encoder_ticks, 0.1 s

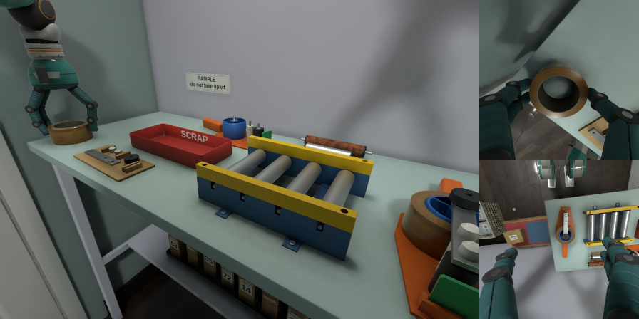R joints 132 51 -69 109 113 -98 0, 408 -33 268, 0 0 -100, 0 100 0, 126, tips 0 -75 146, 12 74 147, -12 74 147. L joints 69 115 -85 77 -53 56 -74, 335 694 33, 0 0 -100, 72 -69 0, 81, tips 0 50 146, 12 -48 147, -12 -48 147. Torso joints 360. Base. Camera 165 56 190, 72 55 -42, 61 -79 0
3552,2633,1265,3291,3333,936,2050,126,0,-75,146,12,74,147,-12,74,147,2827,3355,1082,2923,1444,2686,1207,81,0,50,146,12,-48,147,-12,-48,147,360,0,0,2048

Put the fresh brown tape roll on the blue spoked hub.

3552,2633,1265,3291,3333,936,2050,126,0,-75,146,12,74,147,-12,74,147,2827,3355,1082,2923,1444,2687,1207,76,0,50,145,12,-43,147,-12,-43,147,360,0,0,2048
